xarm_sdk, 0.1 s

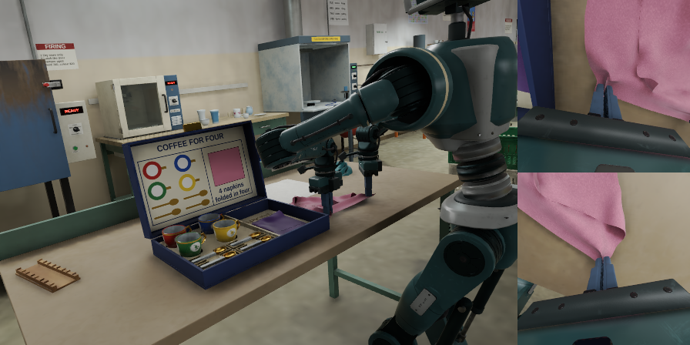R 343 -86 29, 1 0 -100, 68 -73 0, 2. L 371 106 16, -2 0 -100, -3 -100 0, 4. Base. Camera -370 1011 449, 74 -63 -24, -66 -74 -10
right.set_servo_cartesian([343.4, -85.7, 28.5, 179.9, -0.4, 42.9])
right.set_gripper_position(15)
left.set_servo_cartesian([371.1, 106.0, 15.7, 179.8, 1.0, -1.9])
left.set_gripper_position(29)
base.move(0.0, 0.0, 0.0)

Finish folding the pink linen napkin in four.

right.set_servo_cartesian([343.3, -87.3, 28.5, 179.6, -0.1, 42.8])
right.set_gripper_position(6)
left.set_servo_cartesian([372.0, 108.8, 23.8, 180.3, 1.0, -1.9])
left.set_gripper_position(49)
base.move(0.0, 0.2, 0.0)
